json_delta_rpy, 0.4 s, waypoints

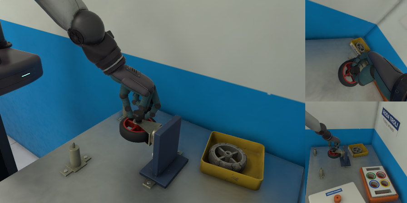R 556 102 966, -1 -1 -100, 89 45 -1, 23, tips 6 28 123, 26 63 124, 6 69 125, -10 43 56, -22 42 51. Base. Camera 811 -352 1286, -38 79 -48, 89 45 5

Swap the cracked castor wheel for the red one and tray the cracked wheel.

{"arm": {"position": {"x": 3.0, "y": -2.8, "z": 2.2}, "rotation": {"roll": -0.1, "pitch": -0.3, "yaw": -3.9}, "grip": 0.09, "thumb": {"thumb_x": 19.9, "thumb_y": 42.1, "thumb_z": -21.1}, "index": {"index_x": -4.3, "index_y": -15.9, "index_z": -6.2}, "middle": {"middle_x": -0.2, "middle_y": -24.7, "middle_z": -11.0}, "ring": {"ring_x": -0.1, "ring_y": 0.3, "ring_z": -0.2}, "little": {"little_x": 0.4, "little_y": 0.0, "little_z": 0.1}}, "base": {"forward": 0.0, "left": -0.2, "turn_left": 0.0}}
